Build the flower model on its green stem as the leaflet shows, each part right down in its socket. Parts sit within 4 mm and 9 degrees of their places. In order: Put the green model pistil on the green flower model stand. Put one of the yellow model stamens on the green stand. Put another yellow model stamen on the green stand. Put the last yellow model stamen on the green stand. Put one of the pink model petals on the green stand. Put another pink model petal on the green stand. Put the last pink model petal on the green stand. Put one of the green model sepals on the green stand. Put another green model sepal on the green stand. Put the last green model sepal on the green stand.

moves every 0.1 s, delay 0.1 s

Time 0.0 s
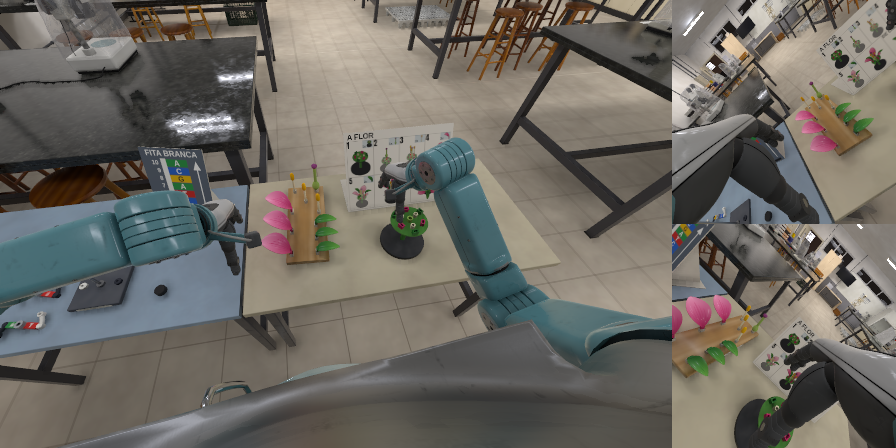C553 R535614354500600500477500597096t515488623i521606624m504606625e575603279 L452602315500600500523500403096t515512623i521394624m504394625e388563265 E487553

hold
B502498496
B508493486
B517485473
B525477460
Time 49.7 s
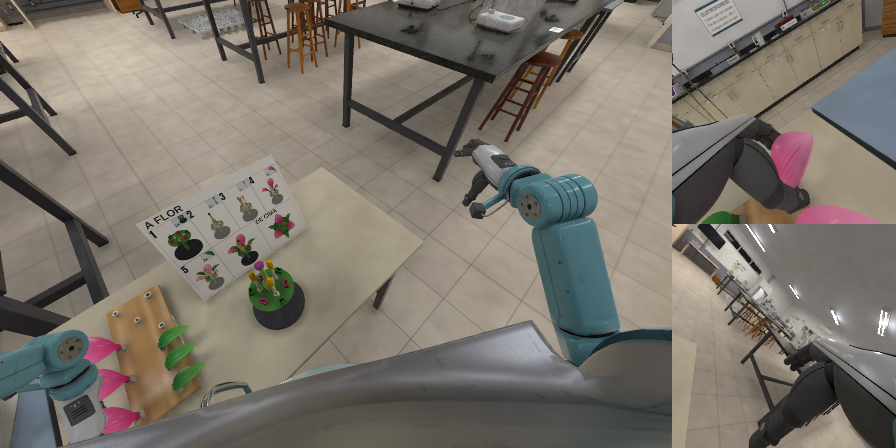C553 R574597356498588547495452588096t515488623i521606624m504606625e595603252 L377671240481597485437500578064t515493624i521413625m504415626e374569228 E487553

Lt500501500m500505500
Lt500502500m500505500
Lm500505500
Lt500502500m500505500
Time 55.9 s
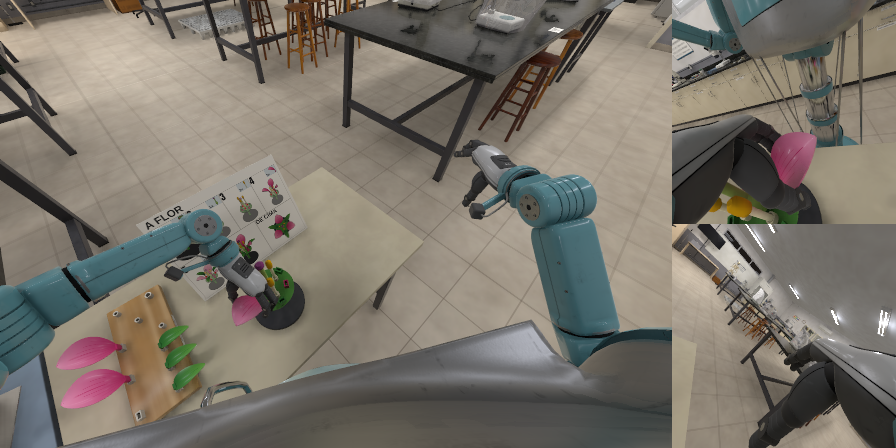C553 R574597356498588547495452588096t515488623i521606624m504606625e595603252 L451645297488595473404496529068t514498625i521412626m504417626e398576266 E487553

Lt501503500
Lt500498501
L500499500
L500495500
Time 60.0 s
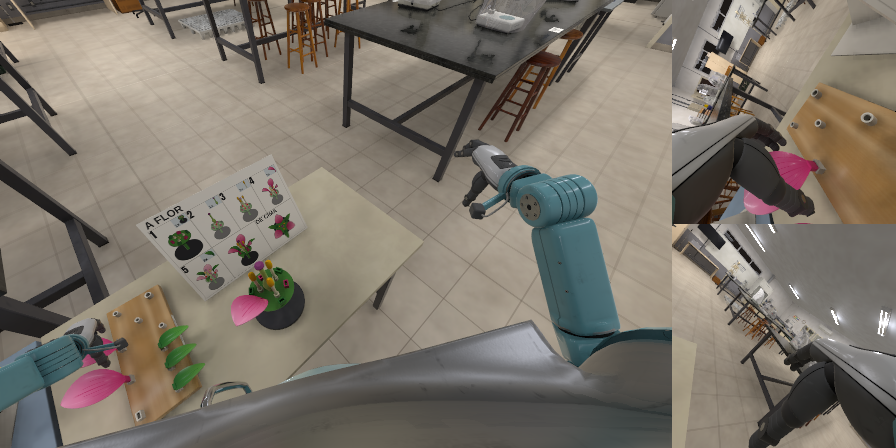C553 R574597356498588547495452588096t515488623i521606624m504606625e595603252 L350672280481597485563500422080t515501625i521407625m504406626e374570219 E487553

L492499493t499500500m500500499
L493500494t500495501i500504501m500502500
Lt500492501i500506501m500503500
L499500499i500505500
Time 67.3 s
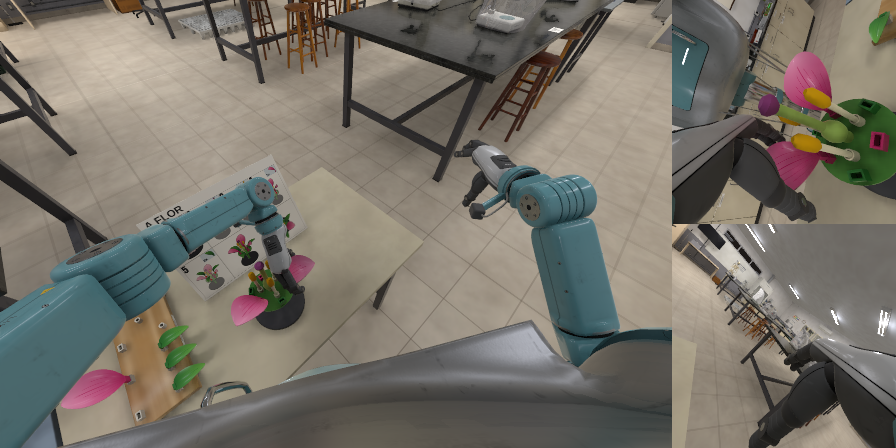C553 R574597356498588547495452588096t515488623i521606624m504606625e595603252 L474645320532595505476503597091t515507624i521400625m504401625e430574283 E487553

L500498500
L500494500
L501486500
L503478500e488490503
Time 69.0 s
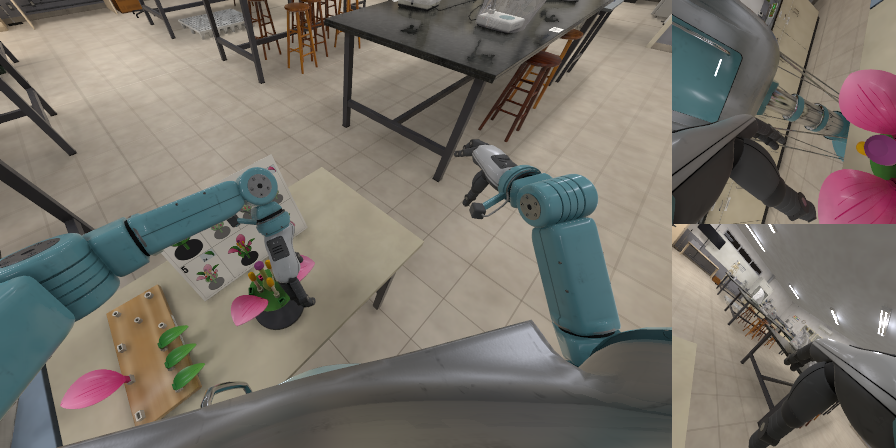C553 R574597356498588548495452588096t515488623i521606624m504606625e595603252 L482626306532595505476503597090t515506624i521400625m504401625e415571281 E487553

B489496527
B481492545
B476490556
B474489560
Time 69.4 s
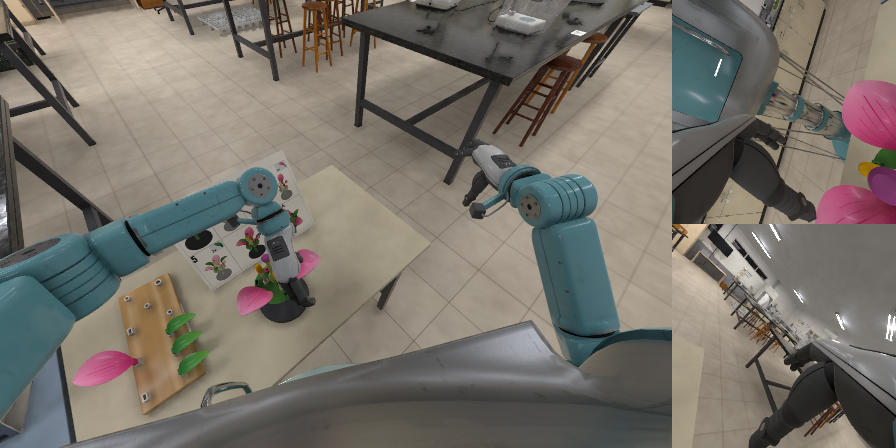C553 R575597356498588547495453588096t515488623i521606624m504606625e595603253 L483626306532595505476503597090t515506624i521400625m504401625e415571277 E487553

B476490557
B481491547
B488494531
L500501501
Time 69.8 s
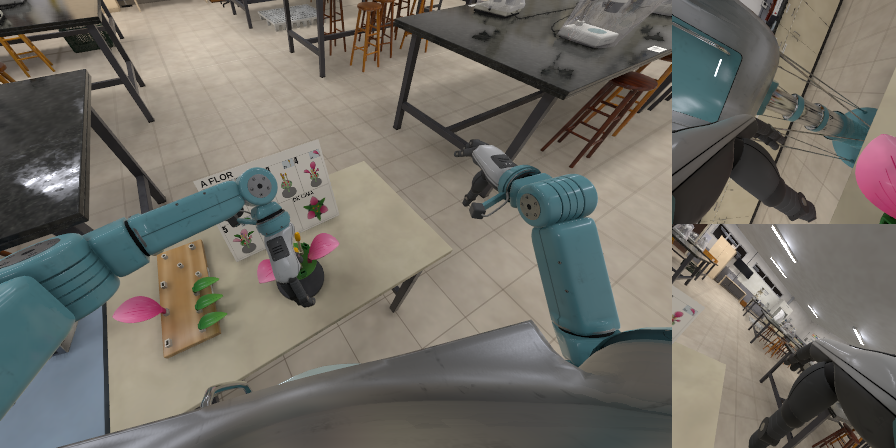C553 R574597356498588548495452588096t515488623i521606624m504606625e595603253 L482626306532595505476503597090t515506624i521400625m504401625e415571281 E487553

hold
hold
hold
hold
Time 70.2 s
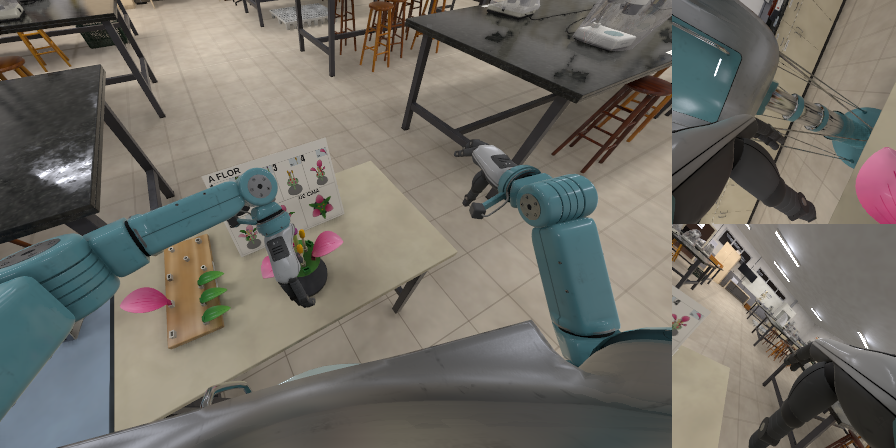C553 R575597356498588547495453588096t515488623i521606624m504606625e595603252 L482626306532595505476503597090t515506624i521400625m504401625e415571281 E487553

hold
hold
L499500500500499500500t500499500i500501500m500501500
L494499500500495500500t500495500i500505500m500505500
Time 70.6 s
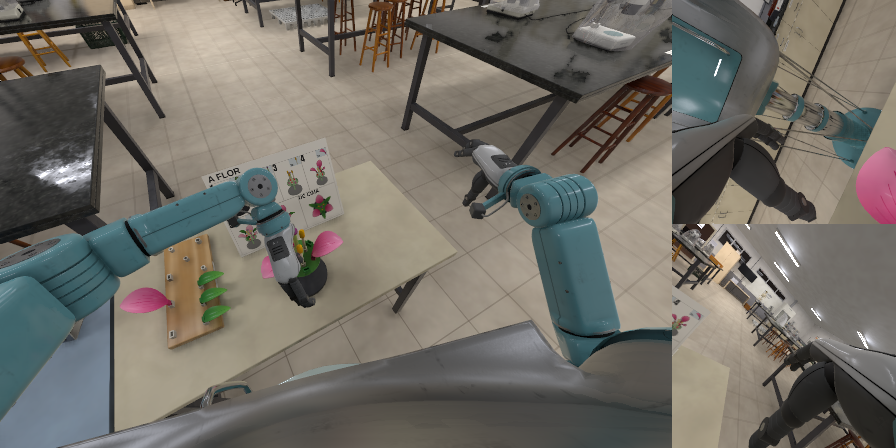C553 R574597356498588547495452588096t515488623i521606624m504606625e595603252 L482626306532595505476503597090t515506624i521400625m504401625e415571281 E487553

L487499499500489500500i500505500
L476498498500479501500t500495500i500505500m500505500
L466498498500470501500t500499500i500501500m500501500
L460498497500464500500t500495500i500504500m500502500
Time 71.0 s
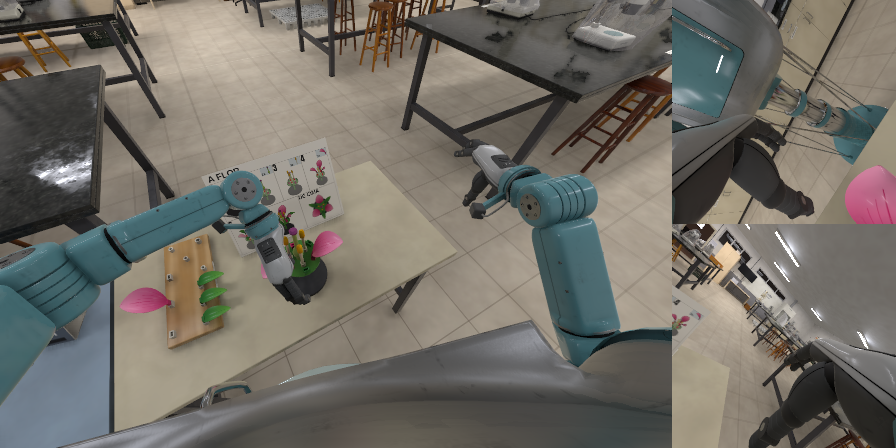C553 R574597356498588547495452588096t515488623i521606624m504606625e595603252 L477626306530595510460503592080t515500624i521406625m504406625e407571276 E487553

L458500497499462500500t500498500i500502500m500502500
L458502498499461501500t500497500i500502500e456492454
L458504499499461501500t500501500e462489455
L458507499499461501500t500501500e468489455
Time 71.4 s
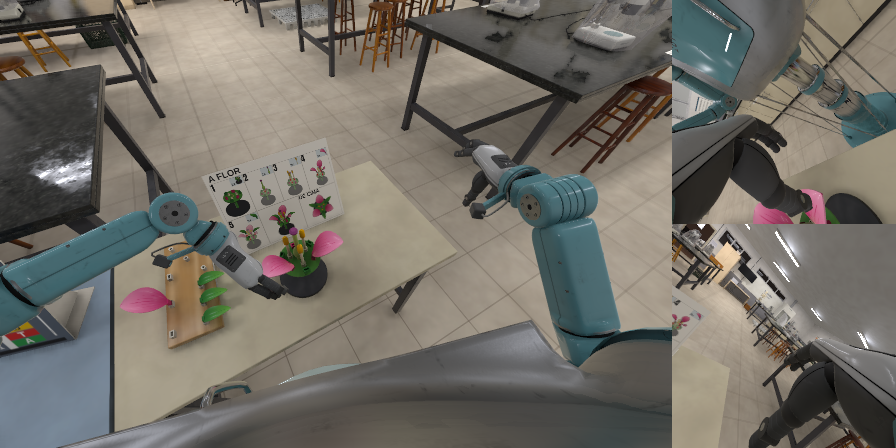C553 R574597356498588548495452588096t515488623i521606624m504606625e595603252 L457626306517595525415502552074t515497624i521409625m504408625e383569254 E487553

L457509500499461500500e474489457
L458510502499461500500
L458510503499461500500
L459511503499461501500
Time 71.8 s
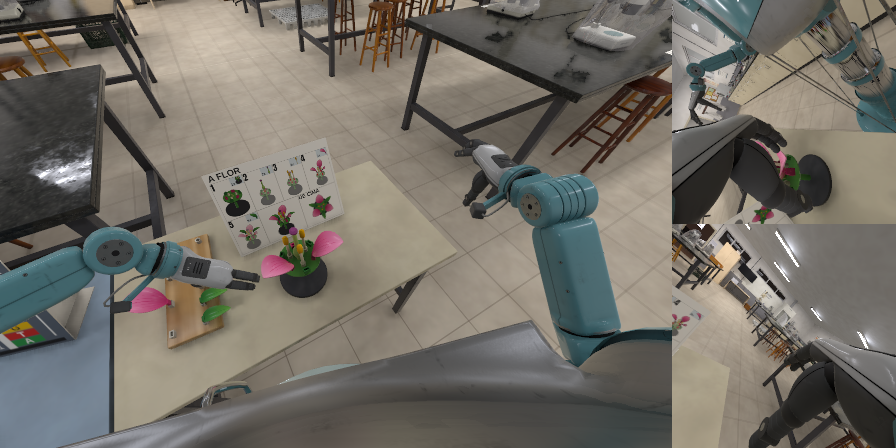C553 R574597356498588548495452588096t515488623i521606624m504606625e595603252 L439630306501596529400502497075t515498624i521409625m504408625e374564237 E487553

L459513503499461501500
L459513503499461500500
L459514503499461499500
L458515504499461500500
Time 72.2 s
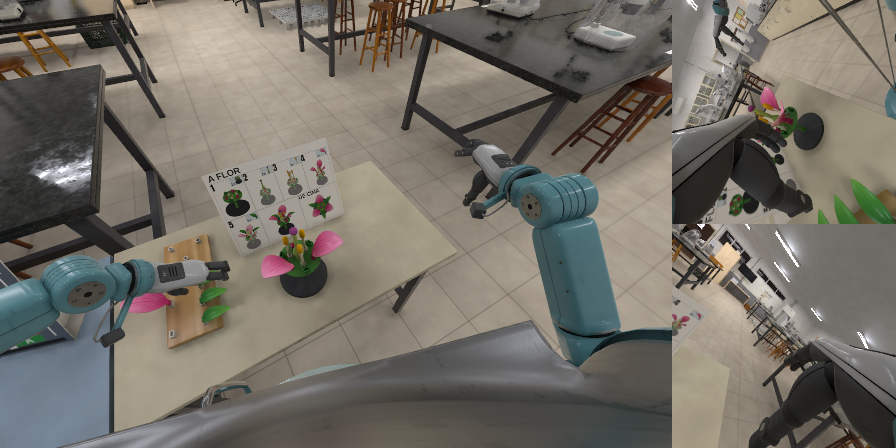C553 R574597356498588548495452588096t515488623i521606624m504606625e595603252 L421635307486596523417501444075t515498624i521409625m504408625e371562227 E487553

L458516505499461500500
L458518507500461500500
L458520508500460500500
L458522508500460500500
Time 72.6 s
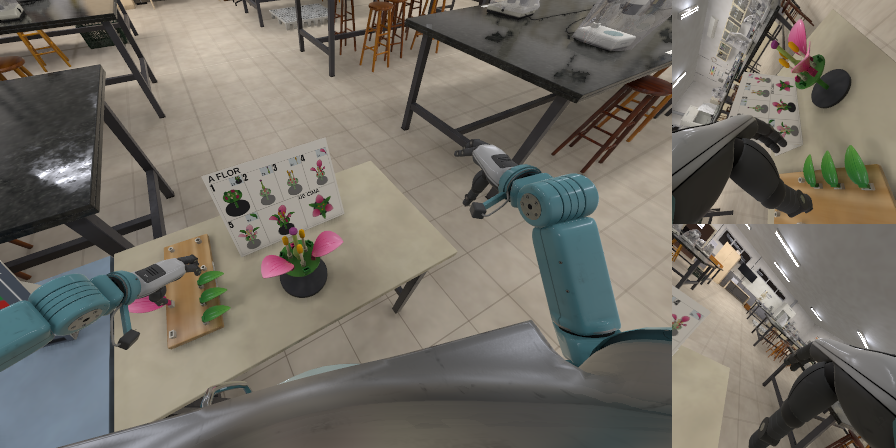C553 R574597356498588548495452588096t515488623i521606624m504606625e595603252 L405641309477597513453501412075t515498624i521409625m504408625e373566223 E487553

L458523508499460499500
L459524509499461499500
L461525509500462500500
L468530508500469500500
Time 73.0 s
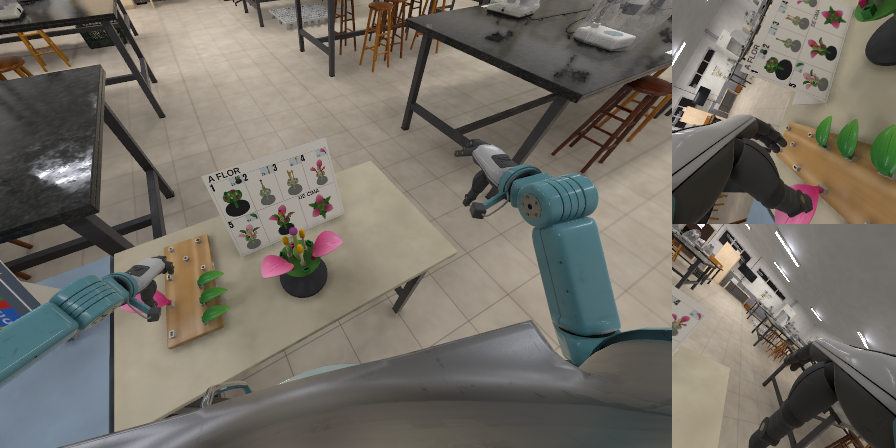C553 R574597356498588547495452588096t515488623i521606624m504606625e595603252 L386651312476597497514500401075t515498624i521409625m504408625e380579225 E487553

L477534505500478500500
L486537502499488500500
L494537500499495500500
L498528499
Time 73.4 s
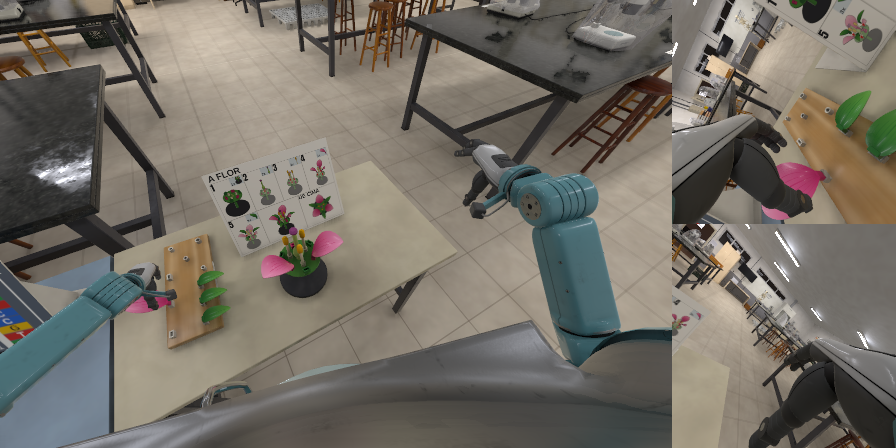C553 R574597356498588547495453588096t515488623i521606624m504606625e595603252 L377665313478597490541500409075t515498624i521409625m504408625e388588230 E487553

L499517499
hold
L500502500
hold
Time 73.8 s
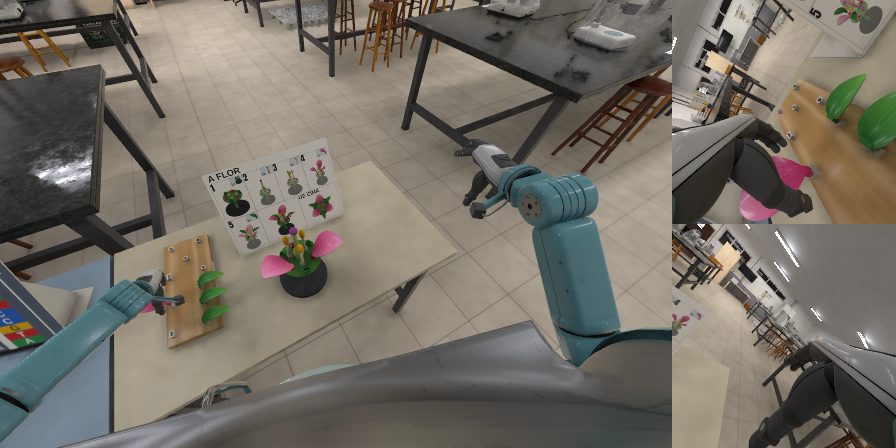C553 R574597356498588548495452588096t515488623i521606624m504606625e595603252 L376672313478597490541500409075t515498624i521409625m504408625e390590231 E487553

hold
L496500498
L491500496
L486500493
L485499492
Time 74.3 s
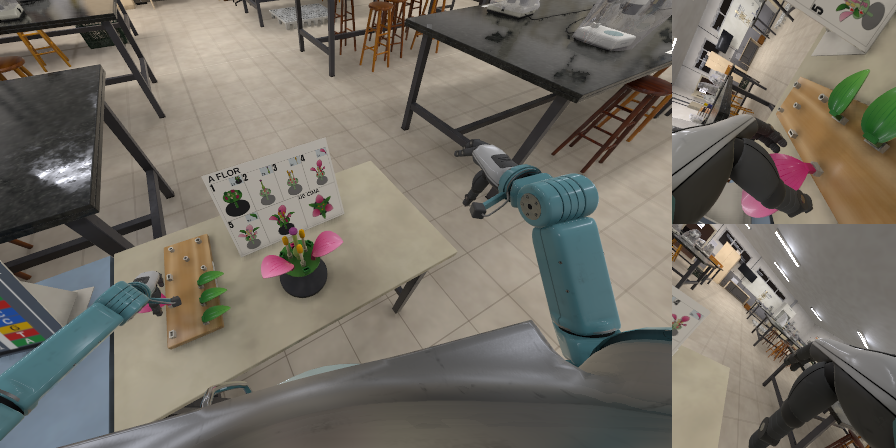C553 R574597356498588547495452588096t515488623i521606624m504606625e595603252 L374672312478597490541500409075t515498624i521409625m504408625e389589231 E487553

L486499493
L489499495501500501500
L493499498
L497500499
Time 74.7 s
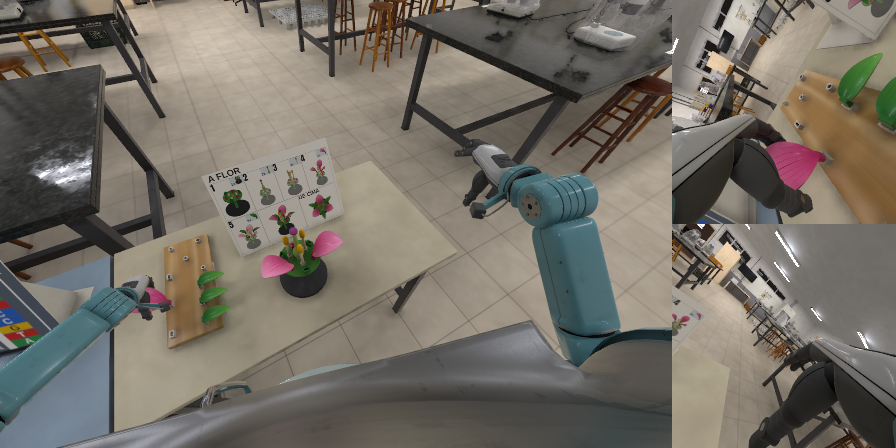C553 R574597356498588547495452588096t515488623i521606624m504606625e595603252 L368671309477597491541501409075t515498624i521409625m504408625e387588228 E487553

hold
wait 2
Lt500496500i500505500m500505500
hold
Lt500496500i500505500m500505500
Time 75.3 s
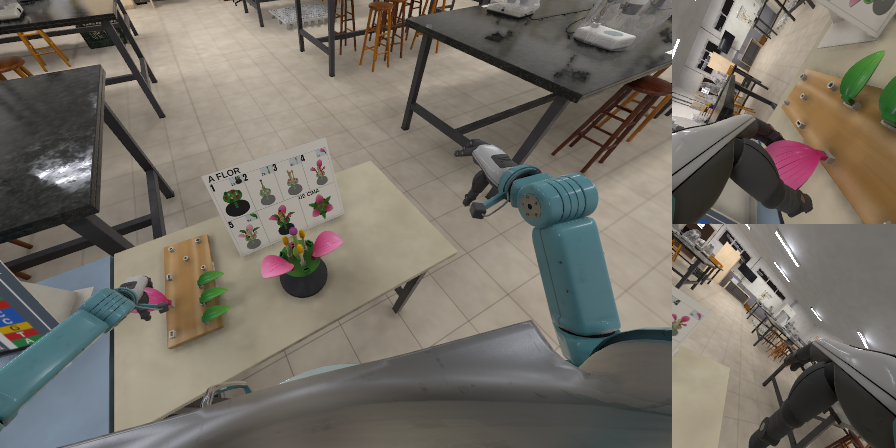C553 R574597356498588547495452588096t515488623i521606624m504606625e595603252 L368671309477597491541501409073t515497624i521410625m504409625e387588228 E487553

Lt500499500i500501500m500505500
Lt500501500m500505500
Lm500505500
Lm500505500
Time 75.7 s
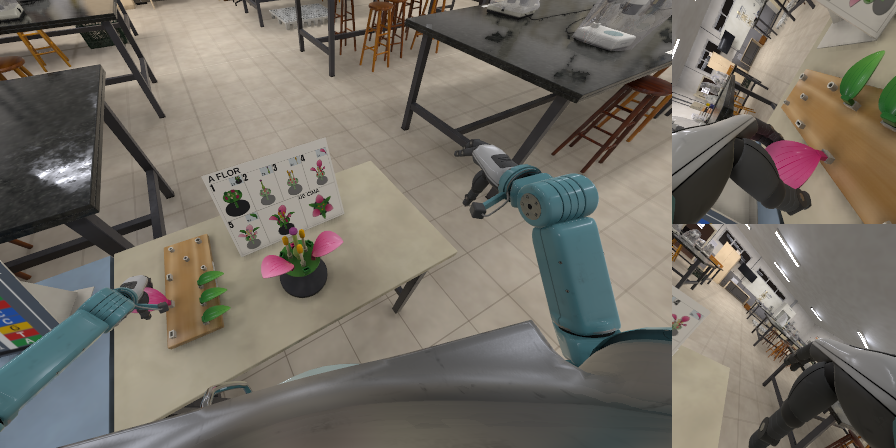C553 R574597356498588548495452588096t515488623i521606624m504606625e595603252 L368671309477597491541501409066t515496624i521413625m504417625e387588228 E487553

Lm500505500
Lm500505500
Lm500505500
Lm500505500
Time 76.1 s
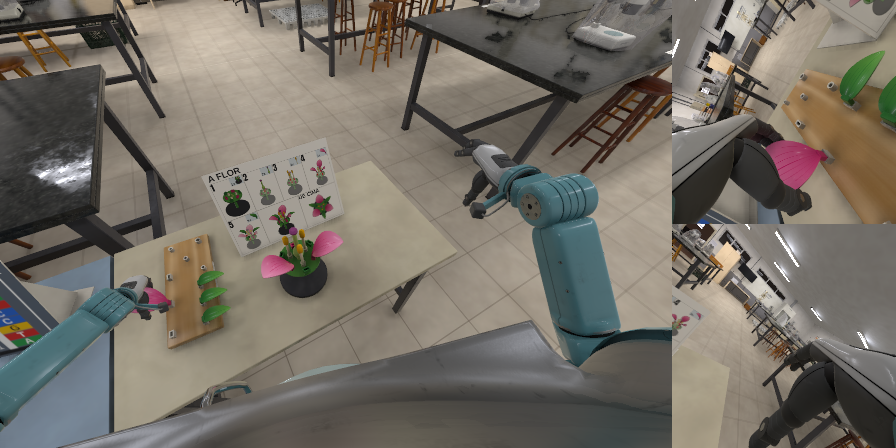C553 R574597356498588547495452588096t515488623i521606624m504606625e595603252 L368671309477597491541501409064t515496624i521413625m504422625e387588228 E487553

Lm500505500
Lt500498500i500501500m500500499
Lt500493500i500504500m500500499
Lt500490500i500506500m500501499
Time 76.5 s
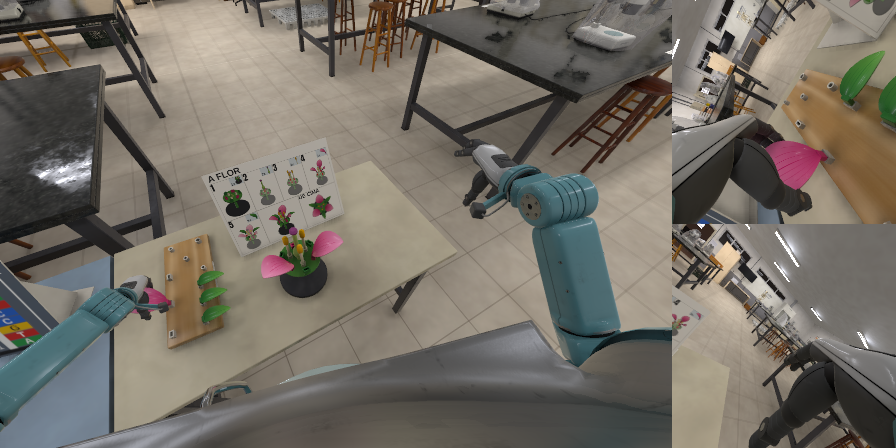C553 R574597356498588547495452588096t515488623i521606624m504606625e595603252 L368671309477597491541501409061t515496624i521414625m504426625e387588228 E487553

Lt500492500i500505500m500502500
L500497500t500492500i500506500m500505500
L500493500i500507500m500505500
L500487500e492491499
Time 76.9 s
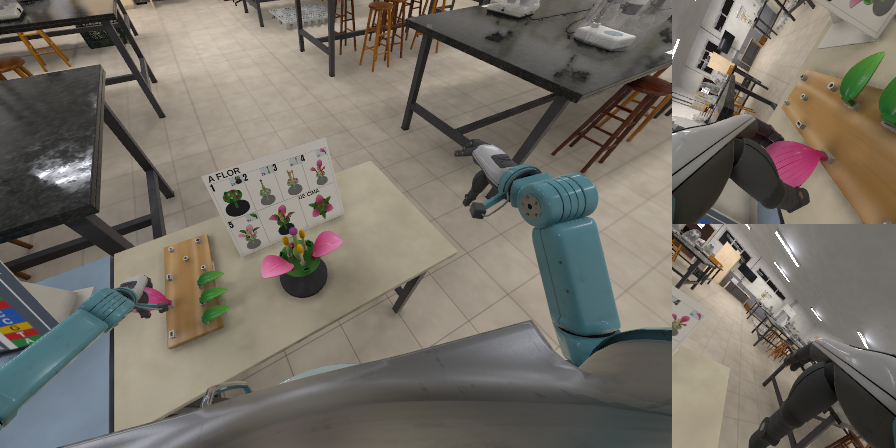C553 R574597356498588547495452588096t515488623i521606624m504606625e595603252 L368671309477597491541501409055t515492624i521417625m504427625e387587228 E487553

L500480500t500493500i500505500
L505474503499502500500
L514473508499506500500
L527474516500512500500
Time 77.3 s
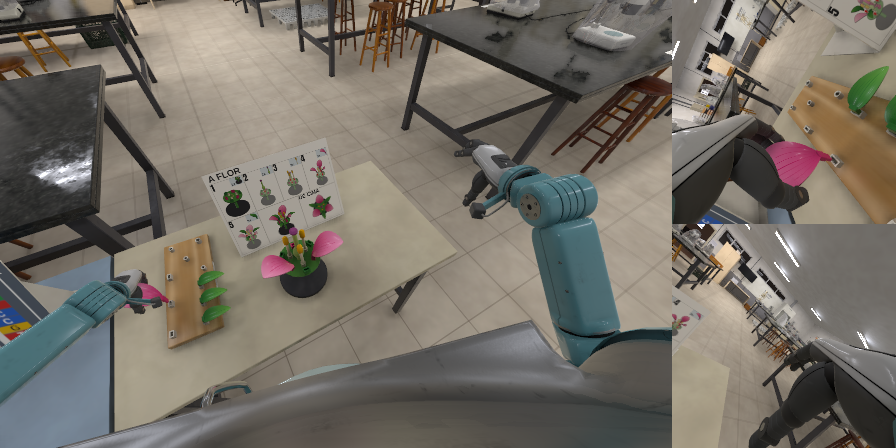C553 R574597356498588548495452588096t515488623i521606624m504606625e595603252 L370662310477597491539500408051t515490624i521419625m504429625e383583227 E487553

L541477524500519500500
L551478531499524500500
L556479533499526500500
L557479534500527501500t500492500i500506500m500505500
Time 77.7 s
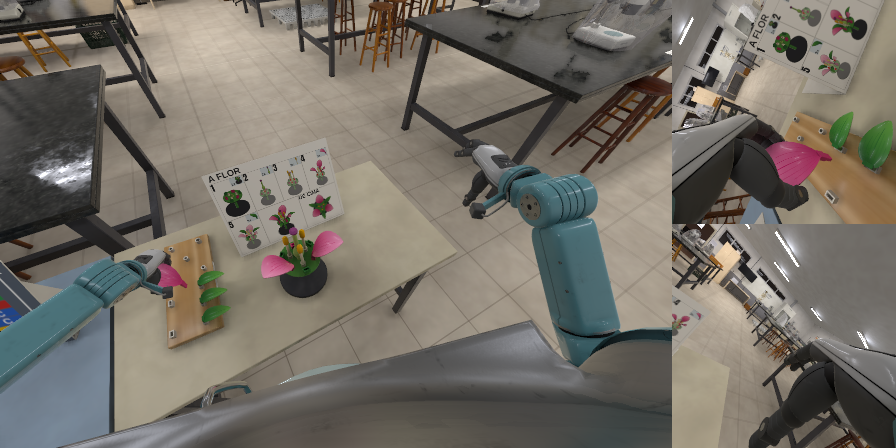C553 R574597356498588547495452588096t515488623i521606624m504606625e595603252 L387652321475597497511500401050t515489624i521419625m504429625e382581231 E487553

L558479534500527500500
L558479534500527500500e510496534
L557480535500527500500e512494537
L557480535500527501500e515493539
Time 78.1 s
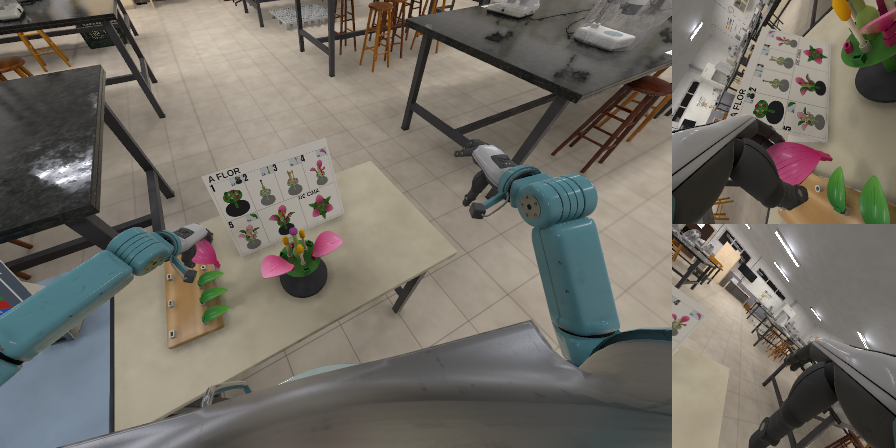C553 R574597356498588548495452588096t515488623i521606624m504606625e595603252 L414643337475596508468499405047t515489624i521421625m504431625e388581247 E487553

L557479534501527500500
L557479534501527500500
L556479534500527500500
L556480533500527500500
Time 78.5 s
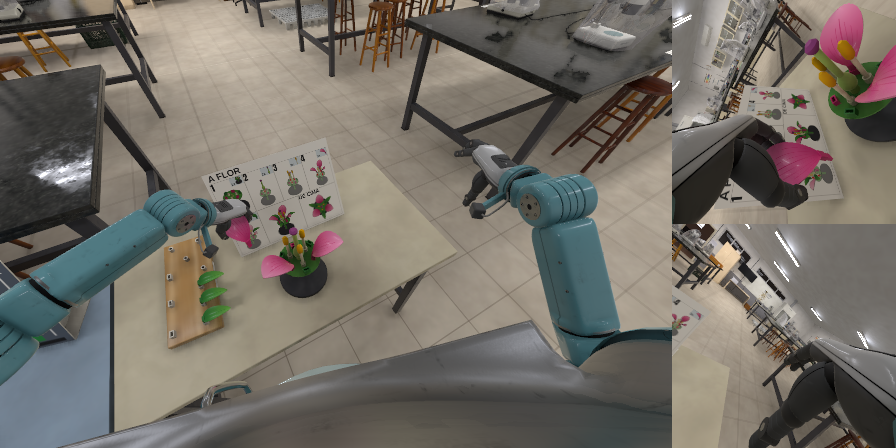C553 R574597356498588548495452588096t515488623i521606624m504606625e595603252 L439634352479596518434499425047t515488624i521421625m504432625e397577265 E487553

L555482531501526500500
L549489521501522500500
L540500507501516500500
L529513494501510500500
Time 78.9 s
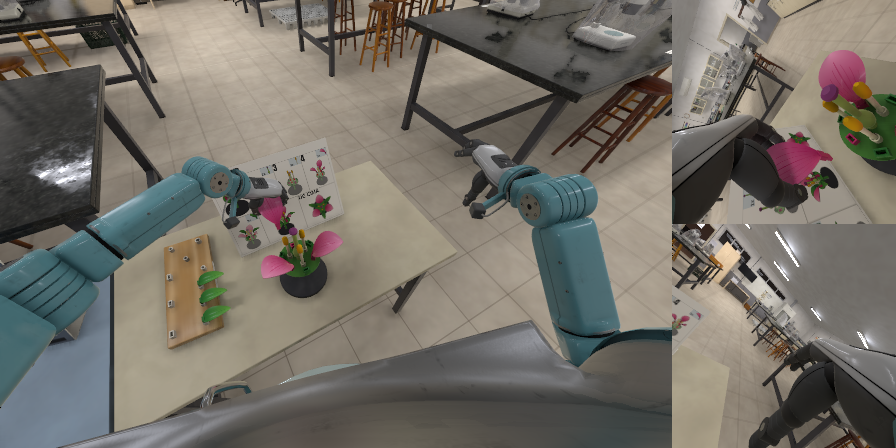C553 R574597356498588547495453588096t515488623i521606624m504606625e595603252 L457629361485596523415500447046t515488624i521421625m504432625e408573276 E487553

L519523484
L511524483500501500500
L505518489
L502510495
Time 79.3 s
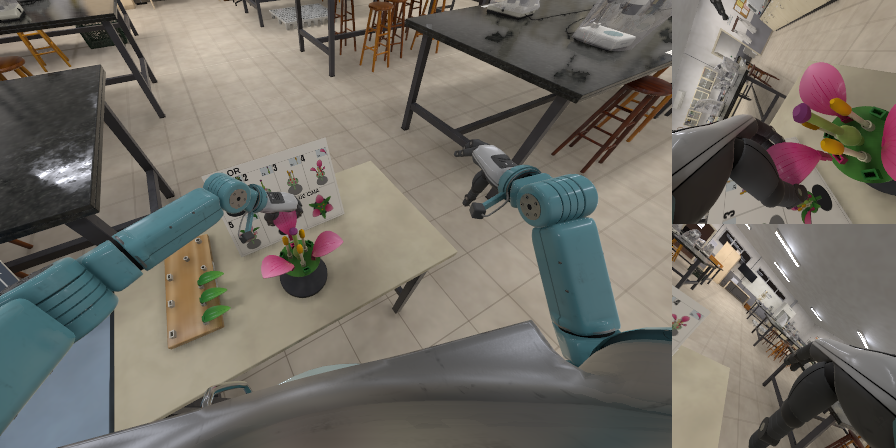C553 R574597356498588548495452588096t515488623i521606624m504606625e595603252 L465638356486596525412500453046t515488624i521422625m504432625e412578275 E487553

hold
hold
hold
L500501501
L500502501501500500500
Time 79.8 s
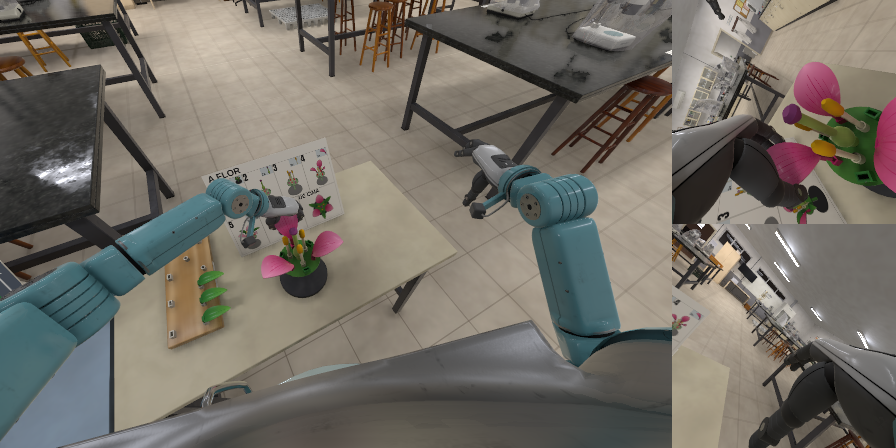C553 R574597356498588548495452588096t515488623i521606624m504606625e595603252 L465639356486596525412500452046t515488624i521422625m504432625e413578275 E487553

L500503501501500499500
L499506500
L500509500
L500510500
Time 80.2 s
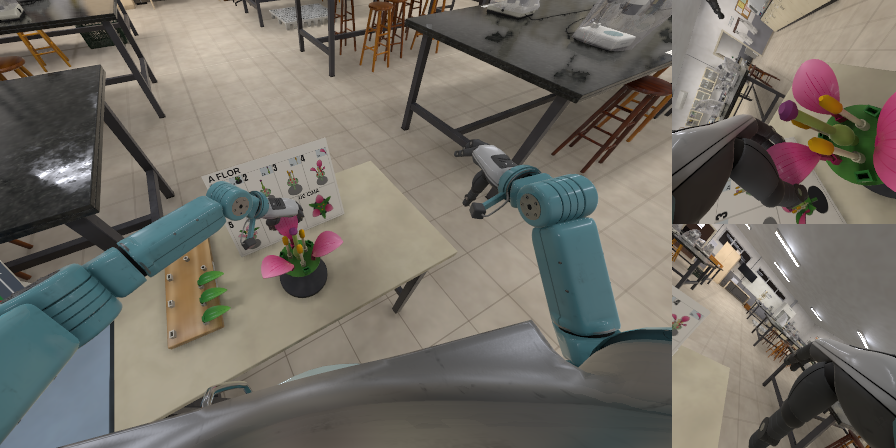C553 R574597356498588547495452588096t515488623i521606624m504606625e595603252 L465642356487596526412501452046t515488624i521422625m504432625e413579274 E487553

L500510500
L500509500
L500506500
hold
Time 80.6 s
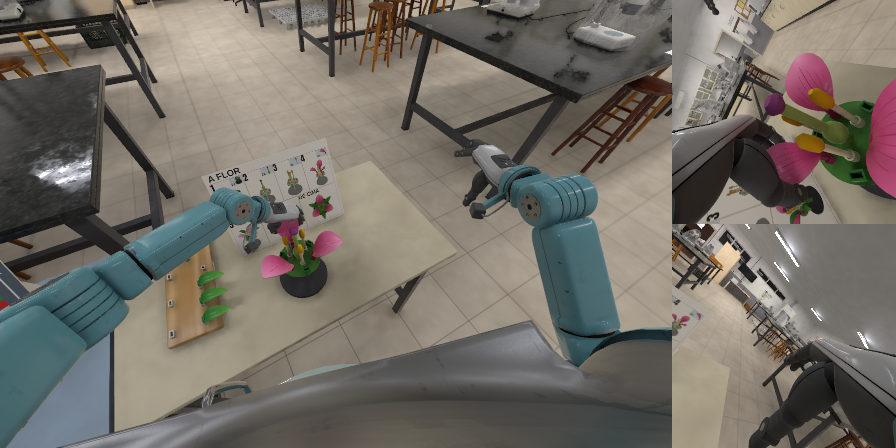C553 R574597356498588547495452588096t515488623i521606624m504606625e595603252 L465645356487596526412501453046t515488624i521422625m504432625e415581274 E487553

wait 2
Lt500497500i500502500m500501500
Lt501500500i500501500m500501500
Lt500501500i500499500m500499500
Lt500501500i500498500m500498500
Lt500501500i500497500m500497500
Lt500502500i500497500m500497500
Lt500508500i500491500m500487500
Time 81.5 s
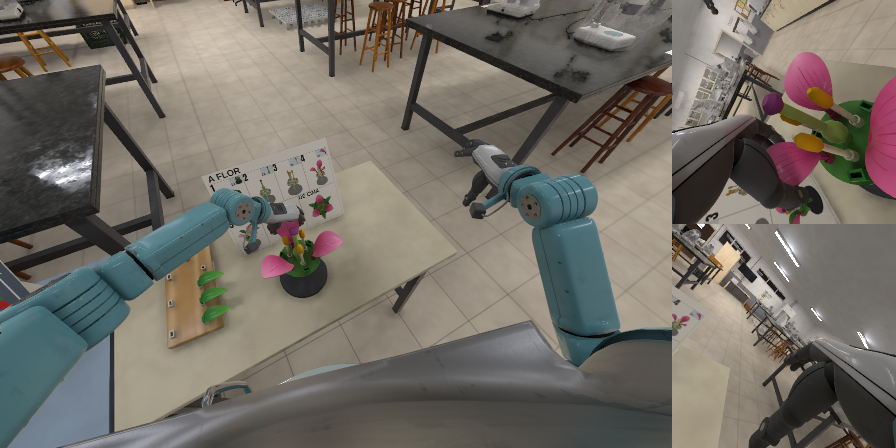C553 R574597356498588547495452588096t515488623i521606624m504606625e595603252 L465645356487596526412501453052t515491624i521419625m504429626e415581274 E487553

Lt500515500i500488500m500480500
Lt500516500i500485500m500479500
Lm500483500
Lt500503500
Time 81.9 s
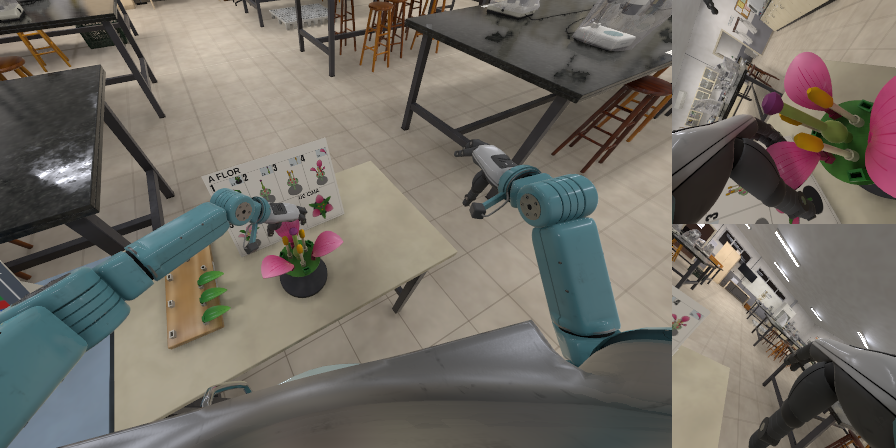C553 R574597356498588547495452588096t515488623i521606624m504606625e595603252 L465645356487596526412501452086t515507624i521403626m504408626e415581274 E487553

Lt500498500m500495499
L500498500
L500493500
L499483502
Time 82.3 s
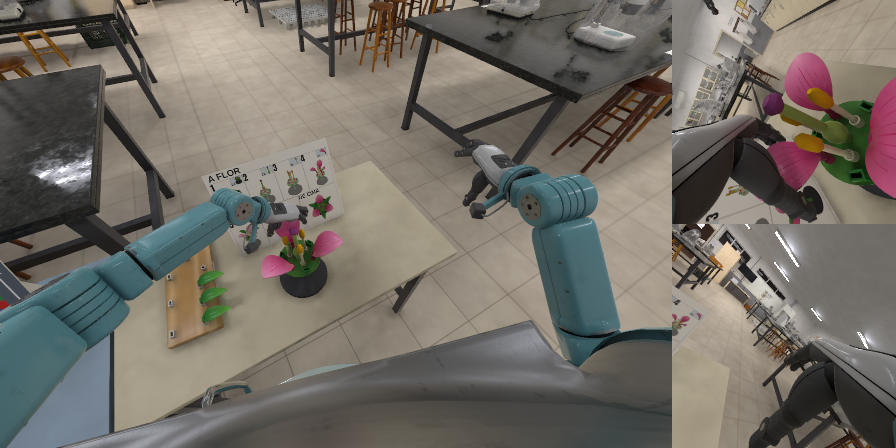C553 R574597356498588547495452588096t515488623i521606624m504606625e595603252 L465644356487596526412501453090t515506624i521401626m504401625e414580274 E487553

L498473504
L496463507e489483507
L494457510e489479509
L495459509e492480508
